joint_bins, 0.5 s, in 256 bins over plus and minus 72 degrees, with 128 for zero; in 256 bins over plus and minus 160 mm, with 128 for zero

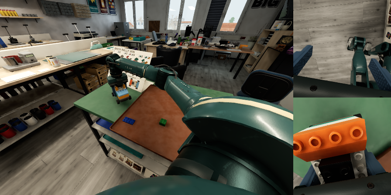R joints 83 35 -73 56 -103 98 -149, 600 -310 930, 0 -2 -100, -20 -98 2, 63. L joints 133 90 -109 137 108 -106 50, 272 331 1022, 1 0 -100, 1 -100 0, 110. Torso joints 357. Base. Head -44 37. Camera 92 -60 1298, 57 -55 -60, -69 -72 0

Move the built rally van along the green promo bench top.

125 125 127 124 127 123 126 124 128 128 128 128 128 128 128 255 128 128 128 128 128 128
